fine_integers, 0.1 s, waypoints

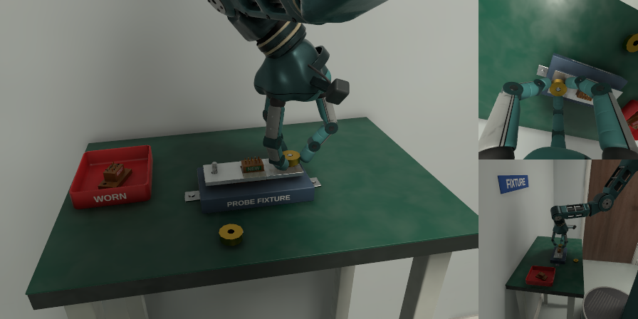R 389 256 56, 0 0 -100, -33 94 0, 27, tips 0 -22 151, 19 11 152, -18 10 151. Base. Camera -102 129 326, 81 34 -48, 37 -93 -4
38859,25601,5602,-5234,30959,9,2692,0,-2203,15149,1946,1123,15225,-1800,1039,15133,0,0,0

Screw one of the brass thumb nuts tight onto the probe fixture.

38838,25593,5695,-14612,27796,6,3249,0,-2588,15048,2151,1227,15102,-2122,1252,15104,4,0,2
